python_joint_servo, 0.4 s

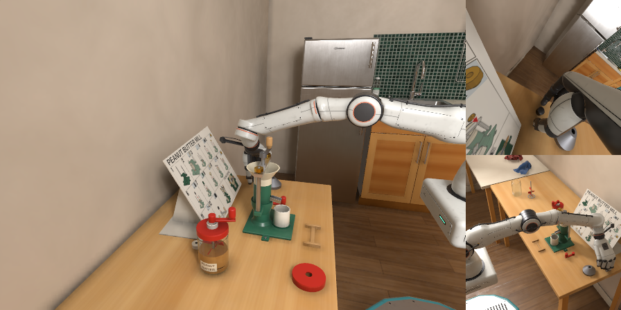R joints 7 74 36 -64 85 76, 815 -232 22, 0 0 -100, -8 -100 0, 22, tips 22 36 177, 22 96 178, 9 62 105, -14 57 94, -31 55 84. Torso joints 545. Base. Camera 545 945 568, 28 -90 -34, -96 -29 -1
arm.servo_j([0.130, 1.297, 0.634, -1.115, 1.490, 1.326])
arm.gripper.move(0.022)
arm.move_thumb(0.022, 0.036, 0.177)
arm.move_index(0.022, 0.096, 0.178)
arm.move_middle(0.009, 0.062, 0.105)
arm.move_ring(-0.014, 0.057, 0.094)
arm.move_little(-0.031, 0.055, 0.084)
torso.move(0.545)
base.move(0.000, 0.000, 0.000)

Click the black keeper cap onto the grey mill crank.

arm.servo_j([0.131, 1.297, 0.636, -1.113, 1.488, 1.325])
arm.gripper.move(0.013)
arm.move_thumb(0.022, 0.042, 0.177)
arm.move_index(0.022, 0.092, 0.178)
arm.move_ring(-0.014, 0.057, 0.093)
arm.move_little(-0.030, 0.056, 0.084)
